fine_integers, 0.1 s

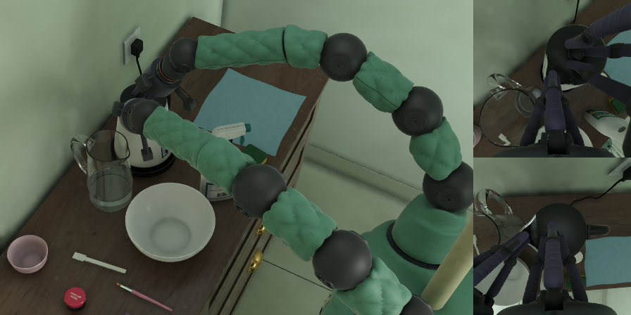R 792 -179 1042, 50 -4 -87, 42 -86 29, 22. L 790 -122 1027, 48 -50 -72, -37 -86 35, 2. Camera 185 860 2338, 19 -59 -78, -90 -42 10
79159,-17865,104218,27747,7441,7249,2206,79033,-12237,102707,25296,-3500,7989,203

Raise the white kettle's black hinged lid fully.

79198,-18301,105109,28550,7135,7848,37,79022,-12214,102018,25366,-3512,7912,0
